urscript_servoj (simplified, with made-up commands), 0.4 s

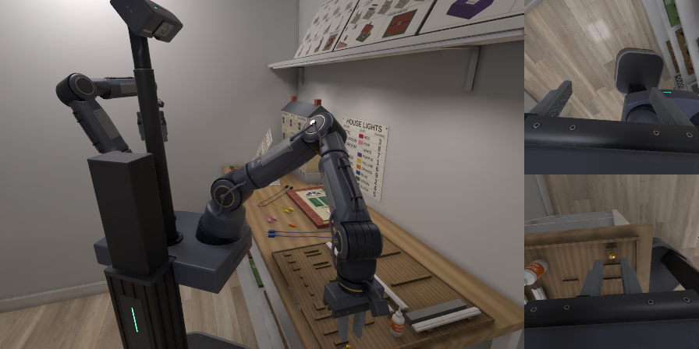R joints 91 36 -53 88 49 61 -12, -198 -590 953, 0 0 -100, -58 82 0, 24. L joints -6 -9 -4 99 -21 91 2, 321 310 1231, 0 0 -100, 0 -100 0, 110. Torso joints 588. Base. Camera -693 -589 1471, 89 34 -32, 34 -94 -3
right: servoj([1.5967, 0.6310, -0.9177, 1.5410, 0.8615, 1.0656, -0.2156])
right: rq_move(200)
left: servoj([-0.1019, -0.1506, -0.0703, 1.7228, -0.3605, 1.5812, 0.0311])
left: rq_move(0)
set_torso([0.588])
set_base([0.000, 0.000, 0.0000])

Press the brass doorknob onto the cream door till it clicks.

right: servoj([1.6122, 0.6662, -0.8897, 1.5466, 0.8923, 1.0309, -0.2344])
set_base([0.000, 0.000, 0.0001])
